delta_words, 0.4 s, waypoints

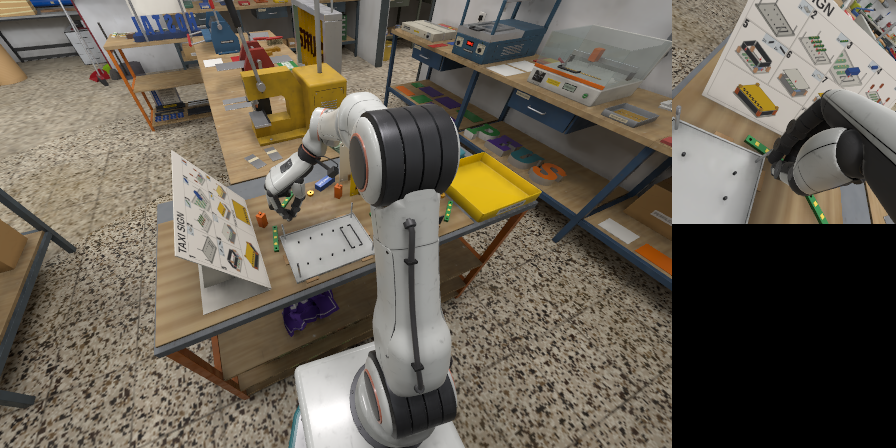R -143 586 564, 1 100 1, -97 1 -26, 0, tips 22 61 175, 33 73 178, 9 72 177, -14 57 92, -30 56 83. Base. Head -17 48. Camera 712, 0 75 66, 100 0 0

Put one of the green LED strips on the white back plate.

R left 29 up 1 away 2 cw 1 tipleft 1 open 2t500491500i502511501m500512501r500500501l500501500 B500500500
